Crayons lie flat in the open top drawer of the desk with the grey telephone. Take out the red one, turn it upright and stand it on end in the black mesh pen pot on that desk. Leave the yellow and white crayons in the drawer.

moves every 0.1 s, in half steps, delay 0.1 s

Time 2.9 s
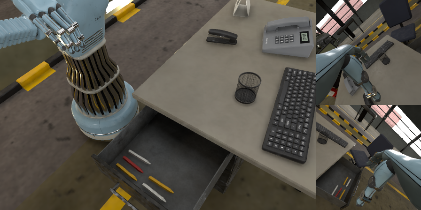C551 R426600392500600500580500440108t516523626i525655627m507655627r489656622l472656603e343608407 L509608470500600500420500560108t516477626i525345627m506345627r489344622l472344603e497599557

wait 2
Rr500488503l500497502
Rr499453501l502470515
Ri501500500r500421477l507429508
Rr502426450l509414472
Rr502459453l504442448
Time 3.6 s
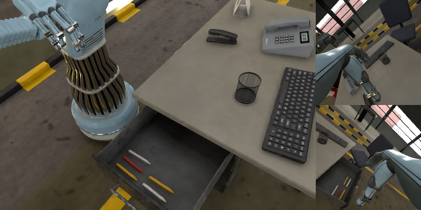C551 R426600392500600500580500440108t516523626i526655627m507655627r489575600l478582609e343608407 L509608470500600500420500560108t516477626i525345627m506345627r489344622l472344603e497599557

Rr501489478l502479459
Rr501499496l500498480
Rr500499497l501499493
R500502500r500499497l501500495 L500502500
R501514498r500499497e508516494 L501514498e512526486
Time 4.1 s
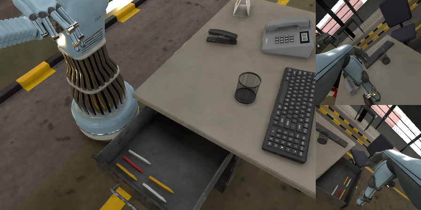C551 R426600392500600500580500440108t516523626i526655627m507655627r490564575l479561564e343608407 L509608470500600500420500560108t516477626i525345627m506345627r489344622l472344603e497599557

R504530498502500501500r500500497l501500499e517538486 L504530498502500501500e525556474
R507546495r500500498e517550486 L505548497e529570469
R504552498e509554489 L503554497e528574471
R499554502e502554491 L500554500e528574474
R497542500e504546493 L500542500e522560477
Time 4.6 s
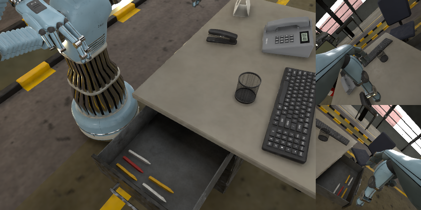C551 R427612391499600501580501440108t516523626i526655627m507655627r490563572l479561563e346618404 L510619469499600500420499560108t516477626i525345627m506345627r489344622l472344603e503613551

R498534499e509540492 L500534500e517550477
R499534502e511540491 L499534502e518550476
R499532502e508536494 L499532502e515544479
R496532502e503534497 L496530502e514542480
R495530503e501536498 L495528503e512536486
